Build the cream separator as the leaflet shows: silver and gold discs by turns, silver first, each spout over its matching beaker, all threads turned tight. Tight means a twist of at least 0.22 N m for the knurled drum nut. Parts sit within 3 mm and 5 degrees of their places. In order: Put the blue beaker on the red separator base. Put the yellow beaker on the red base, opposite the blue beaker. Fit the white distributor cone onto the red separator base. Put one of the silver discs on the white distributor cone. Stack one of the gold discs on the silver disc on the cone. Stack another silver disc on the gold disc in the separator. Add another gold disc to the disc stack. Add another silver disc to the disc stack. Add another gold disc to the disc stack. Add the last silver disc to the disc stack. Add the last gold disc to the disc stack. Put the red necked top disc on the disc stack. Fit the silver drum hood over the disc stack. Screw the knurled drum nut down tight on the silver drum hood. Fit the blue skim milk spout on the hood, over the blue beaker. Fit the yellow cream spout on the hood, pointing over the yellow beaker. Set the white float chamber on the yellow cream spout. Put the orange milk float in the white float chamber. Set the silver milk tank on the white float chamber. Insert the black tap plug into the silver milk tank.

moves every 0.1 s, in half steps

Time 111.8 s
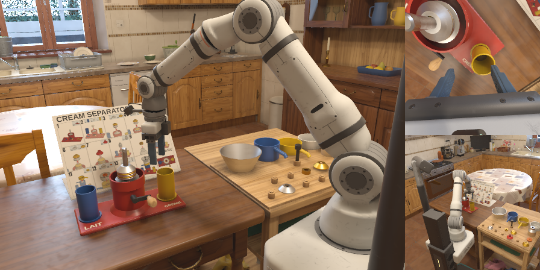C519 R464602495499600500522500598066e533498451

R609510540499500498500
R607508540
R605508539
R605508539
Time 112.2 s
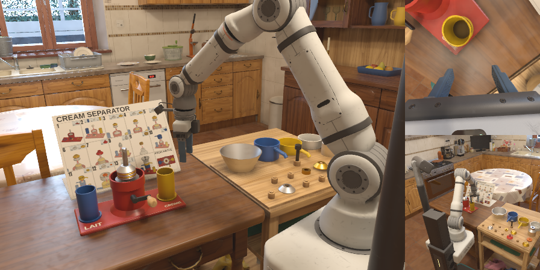C519 R483604502500600500522500598069e544492453

R607508538
R607508540
R607508540
R607510538
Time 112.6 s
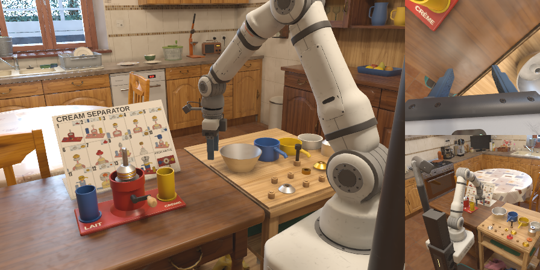C519 R508606511500600500522500598069e554489455

R605510539500500500500
R605508539
R607508540
R607508540
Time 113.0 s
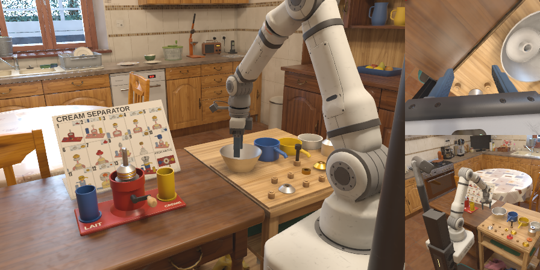C519 R530608519499600500522500598069e563487458

R607508538
R605508539
R607510538
R607510540
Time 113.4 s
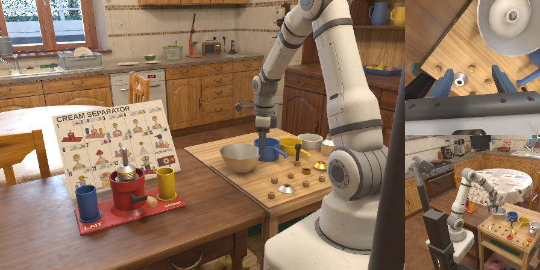C519 R549609526499600500522500598069e572487462

R607508540
R605508541
R605508541
R605510541
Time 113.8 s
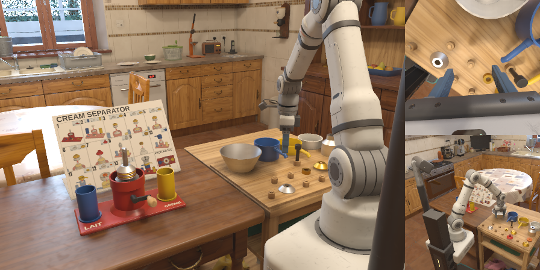C519 R574612536500600500521500598069e580489467

R605512541
R605516539
R603524539
R600534536
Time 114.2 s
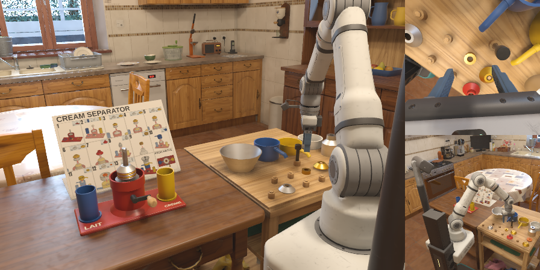C519 R596615544500600500522500598069e589494474

R586550532
R567558525
R540556516
R517546508
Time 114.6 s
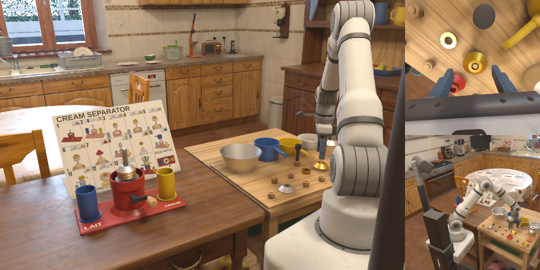C519 R610625549500600500522500598069e597502484

R504528501
R500510500500502500500
hold
hold
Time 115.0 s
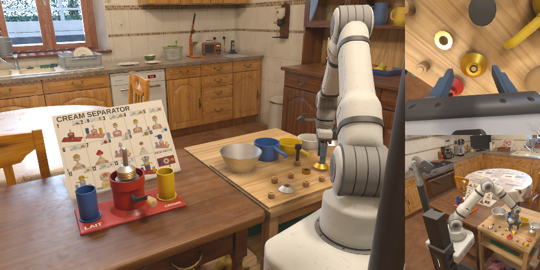C519 R611630549500600500522500597069e598504486

hold
R502520501
R505540503
R505544503500498500500
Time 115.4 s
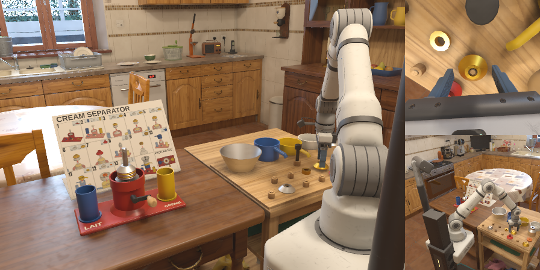C519 R611635549500600500522500598069e598506488

R502532499
R499516498
hold
hold
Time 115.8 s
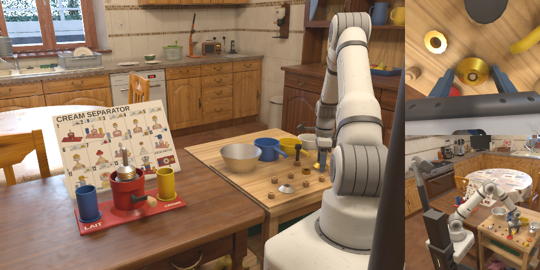C519 R611638549500600500521500598069e599508490

R500500500502500499492
hold
hold
R500498500500500500492
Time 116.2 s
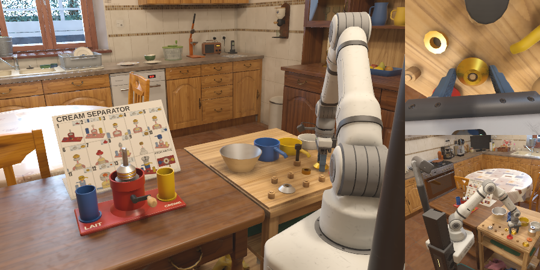C519 R611638549500600501521499598057e599508490

hold
R500500500500500500492
hold
hold
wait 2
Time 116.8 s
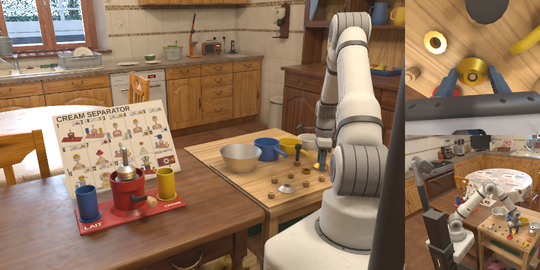C519 R611638549500600501521499598056e599508490

R500472500
R493444498
R467424486
R439426474
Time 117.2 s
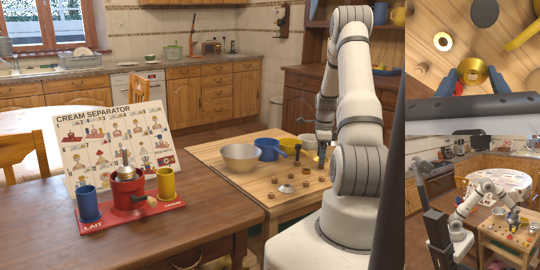C519 R609629548500600501522499598056e597502485

R414438468
R402454463498500501500
R397468461
R395474459
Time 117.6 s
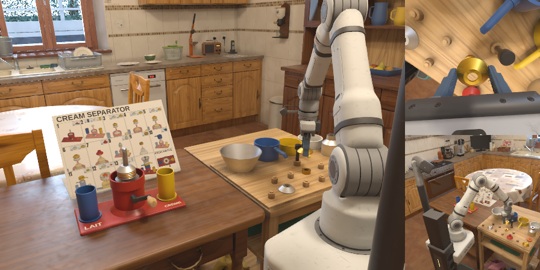C519 R592619542501600500521499598056e587494475

R395476459
R395476459
R393476462
R393476462
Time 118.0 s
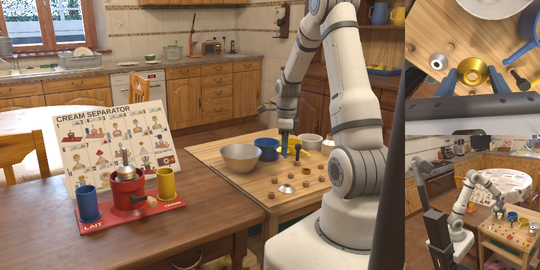C519 R571614534500600500521500598056e577489467

R393476462
R395476459
R395476459
R395476459
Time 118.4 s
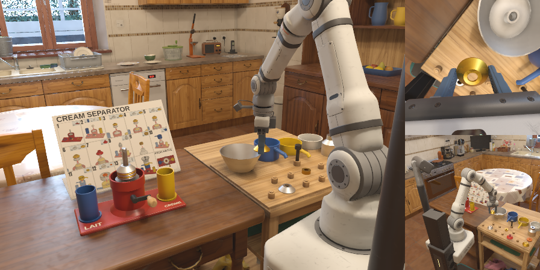C519 R549609526500600500521500598056e569487460

R395478461500500500500
R395478461
R393476462
R393474462
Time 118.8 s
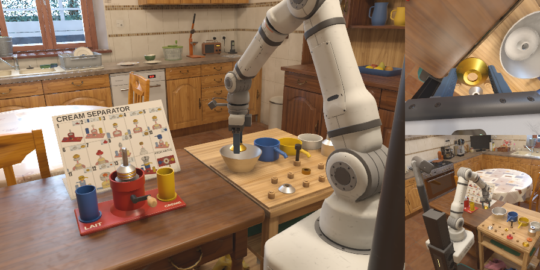C519 R527604518501600501522499598056e562486455

R393476462
R395476461
R395476461
R395476461
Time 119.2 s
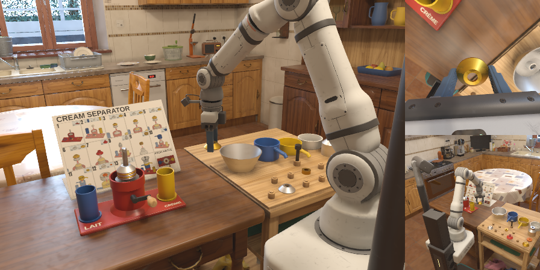C519 R502599509501600501522499598056e554487452

R393476462
R393476462
R395478459
R395476459
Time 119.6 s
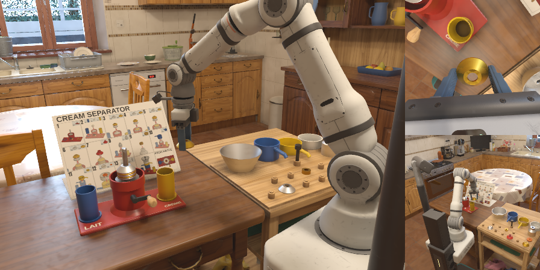C519 R480594501501600500522499598056e544491450

R395476461
R393476462
R393478462
R395476461
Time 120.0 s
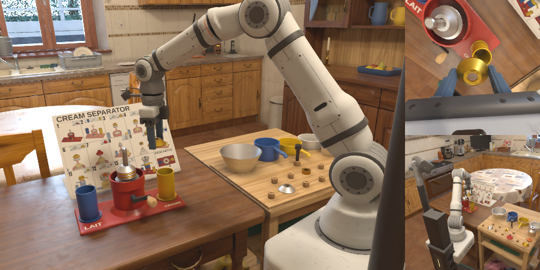C519 R461590494501600500522500598056e533497448

R402478461
R411482465
R433494475
R456506485
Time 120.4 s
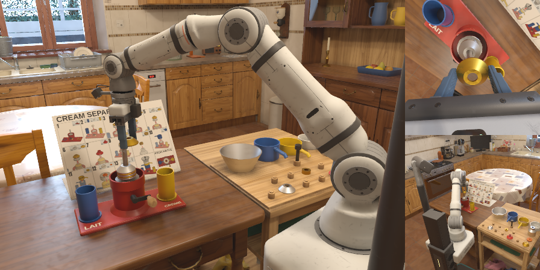C519 R440586486501600500522500598056e522504447

R481508493
R495504497
hold
hold
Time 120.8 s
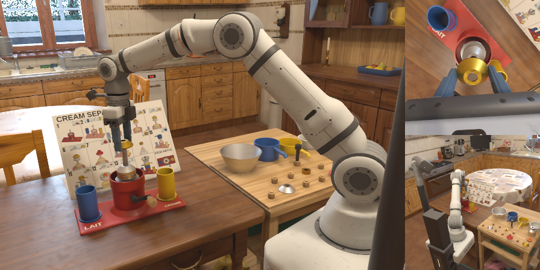C519 R437587485500600500522500598056e520506447

R500500500
hold
R500504500
R499510502
R499516502
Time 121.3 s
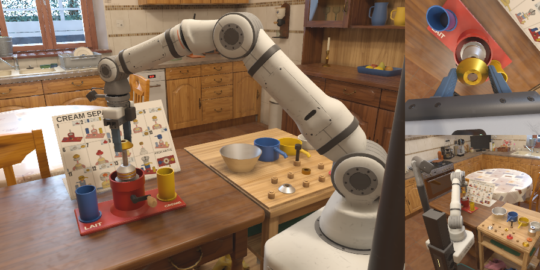C519 R437588485500600500522500598056e520506447

R501518502
R502518499
R502518499
R500518500
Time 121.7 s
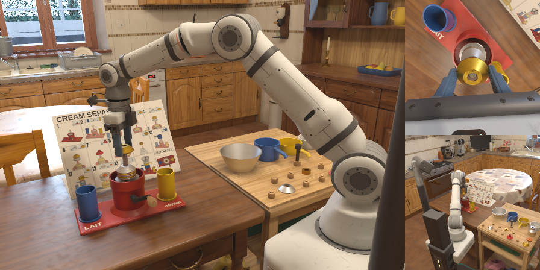C519 R437592485500600500522500598056e519507448

R500518500
R500524500
R500538500
R500546500
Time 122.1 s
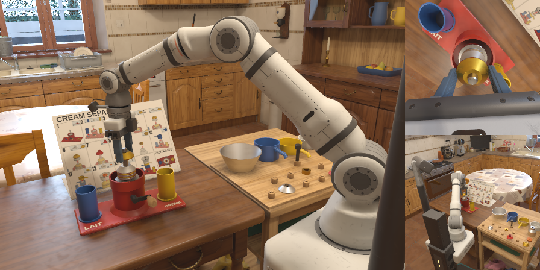C519 R437597485500600500522500598056e518509448

R500546500
R500536500
R500524500
R500510500
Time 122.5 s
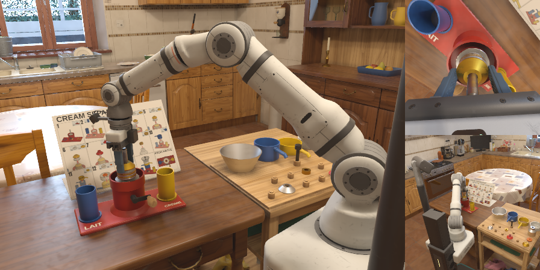C519 R437605485500600500522500598056e516511449

hold
R500500500
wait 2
R500500500500500500510
hold
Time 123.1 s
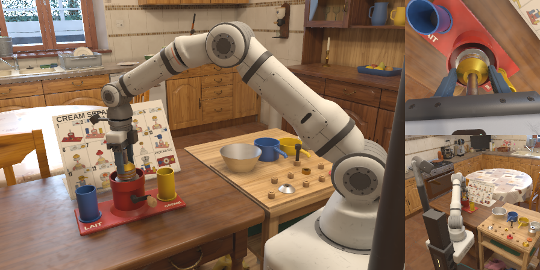C519 R437606486500600500522500598056e516511449

hold
hold
hold
hold
R506488500
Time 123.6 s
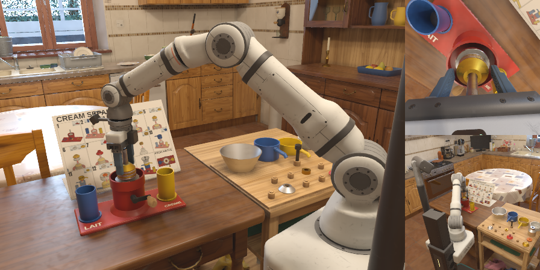C519 R437606486500600500522500598066e516511449

R513466502
R539462506
R576486512
R605512518
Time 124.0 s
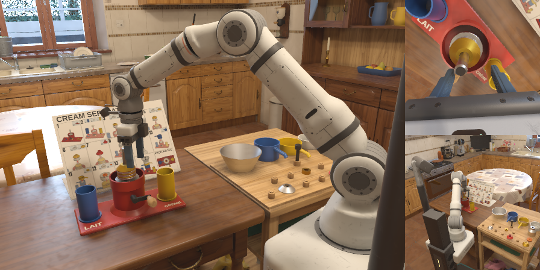C519 R445601487500600500521500598066e522505449

R614522522
R614524520500500500503
R613524518
R613524518
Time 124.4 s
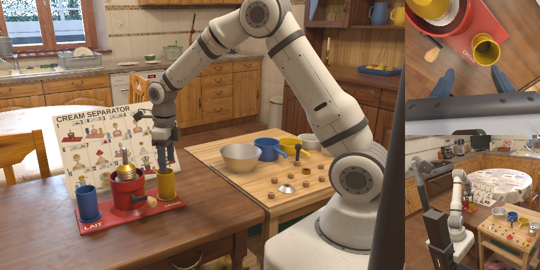C519 R468606491499600500522500598066e535495449

R614524520
R614524520
R614524520
R611524518
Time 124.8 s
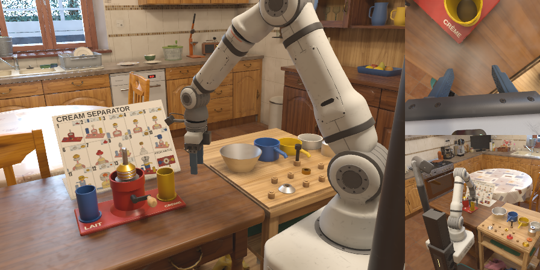C519 R495611495499600500521500598069e546490450

R611524518
R612524520
R614524520
R612524520
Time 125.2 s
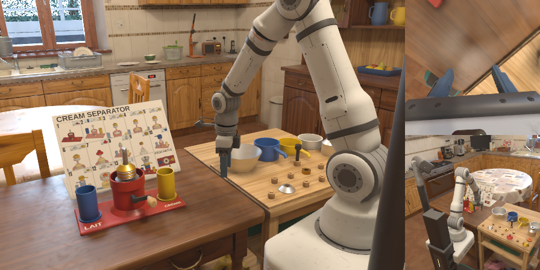C519 R518616499499600500521500598069e556487452

R611524518
R612524520
R612524520
R612524520
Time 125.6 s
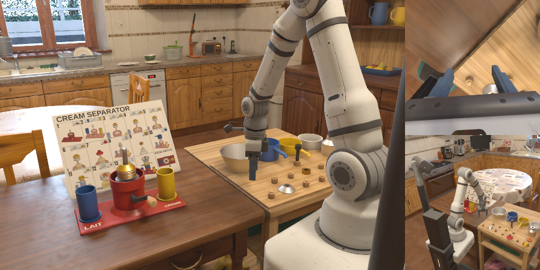C519 R538621503499600500521500598069e564486455

R612524520
R609524519499502498500
R603524519
R582526516
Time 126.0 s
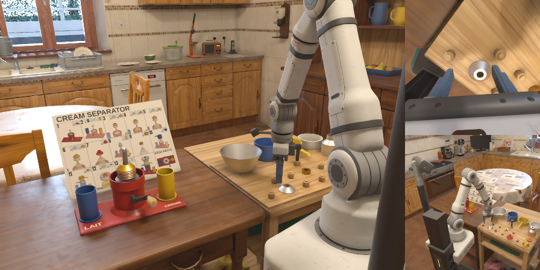C519 R561626506500600500522500597069e573487461

R555528509
R526524505
R509512504
hold
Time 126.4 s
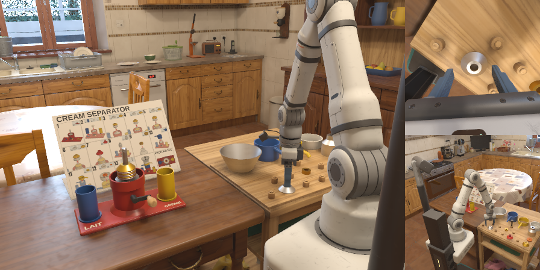C519 R568630508500600500522500597069e576489465

R500500500
hold
R501512502
R504532505
R504544507500498500500
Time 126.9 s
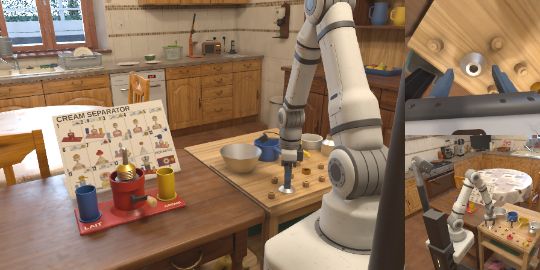C519 R569633508500600500522500597069e575490468

R501540504
R500526500
hold
hold
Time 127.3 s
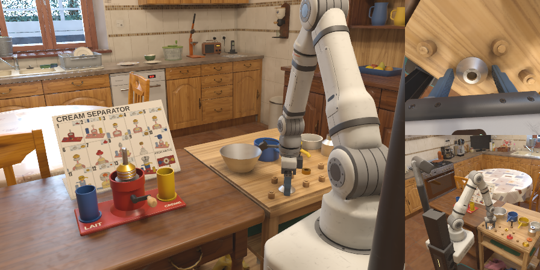C519 R569639509500600500521500598069e574494474

R500502500500500500492
hold
hold
R500502500500500500492
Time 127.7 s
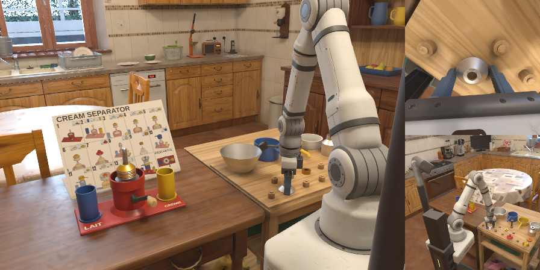C519 R569639509500600501521499598061e574494474

hold
R500502500500500500492
hold
hold
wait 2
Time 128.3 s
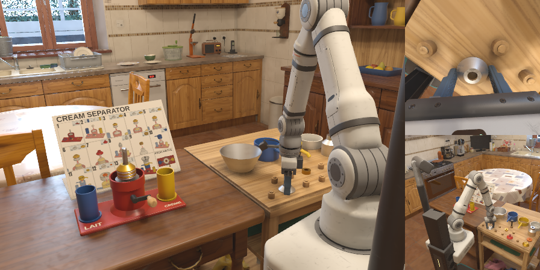C519 R569639509500600501521499598057e575494474

R498476499
R489450497
R456438492
R421446485
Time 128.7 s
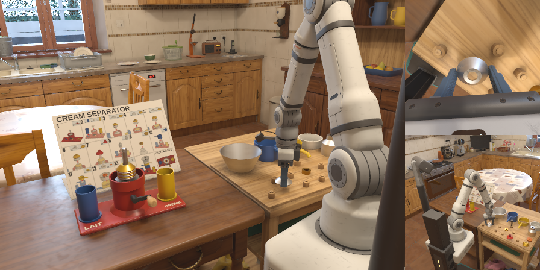C519 R563630508500600501521499598057e574489466

R399454483
R397456481
R397458481
R395460480
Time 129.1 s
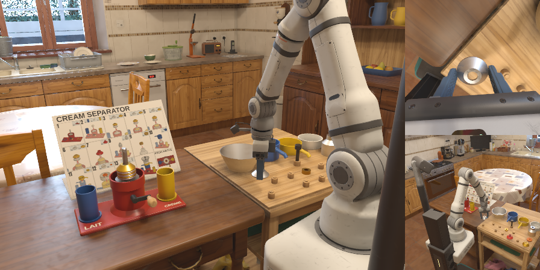C519 R544622504501600501521499598057e566486456

R393460481
R395458480
R395458482
R395458482
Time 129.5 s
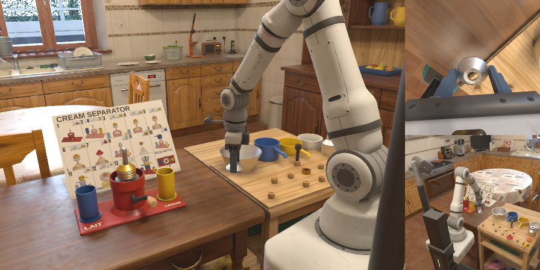C519 R520612500500600501521499598057e560485450

R395460480
R395460480
R395460482
R395460482
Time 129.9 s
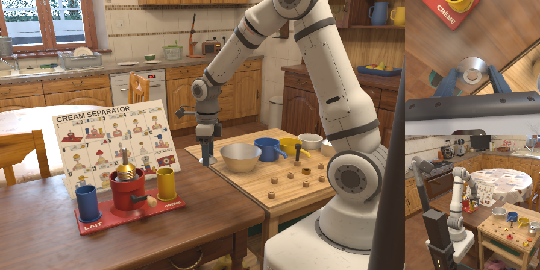C519 R498604496500600501521499598057e553486447

R395460482
R395458480
R395458480
R397460481
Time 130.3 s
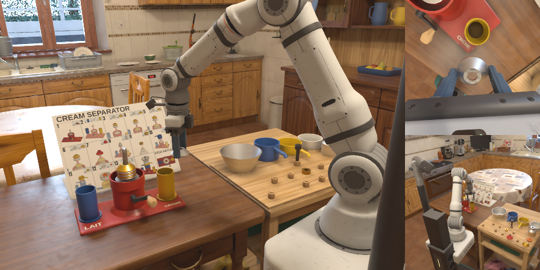C519 R476596492500600501521499598057e544489446

R397460481
R397460481
R395458480
R395460480
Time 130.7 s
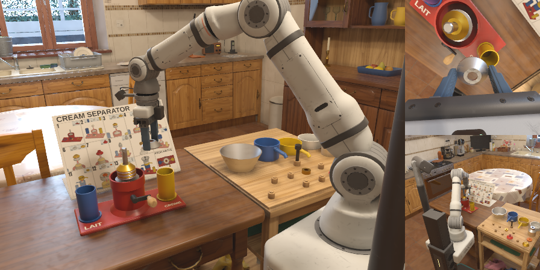C519 R455587488500600500521499598057e534495446

R401468482
R410478484
R437498489
R462516492
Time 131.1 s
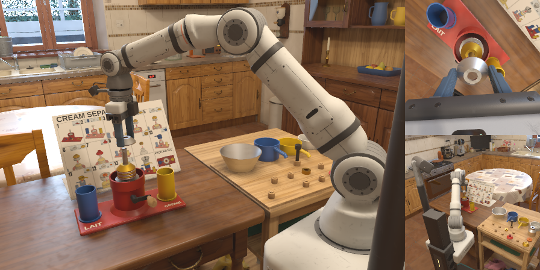C519 R439585485500600500521500598057e522504447

R484516496
R496506499
hold
hold
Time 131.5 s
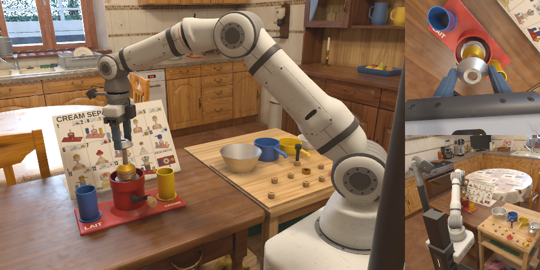C519 R437586485500600500521500598057e520506447

hold
R501508502
R499514502
R499520502
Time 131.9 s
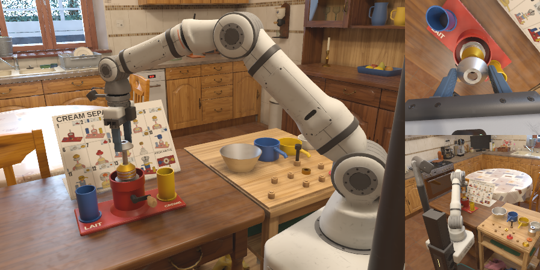C519 R437588485500600500521500598057e520506447

R501520502
R502518499
R500516500
R500516500
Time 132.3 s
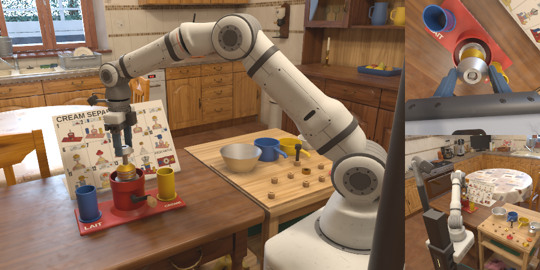C519 R437592486500600500521500598057e519507448

R500520500
R500530500
R500542500
R500544500
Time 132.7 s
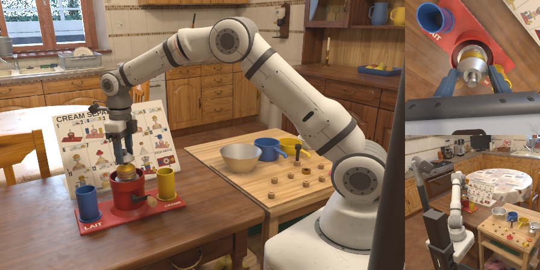C519 R437598486500600500521500598057e518509449

R500538500
R500526500
R500518500
hold
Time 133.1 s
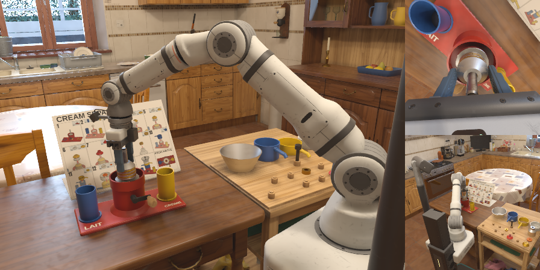C519 R437604486500600500521500598057e516510449

hold
hold
R500498500500500500511
hold
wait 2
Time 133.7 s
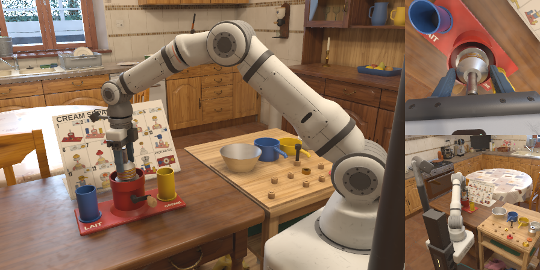C519 R437604486500600500521500598066e516510449

hold
hold
R504488501
R511464503
R536454511
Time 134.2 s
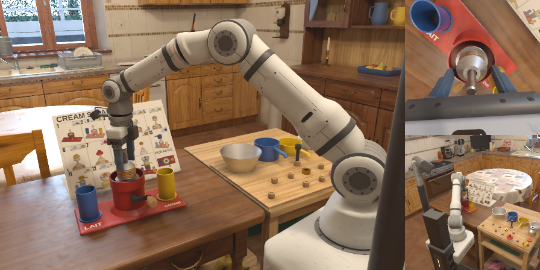C519 R438601486500600500521500598068e518509449

R572468521
R600490530
R609504533
R609512532
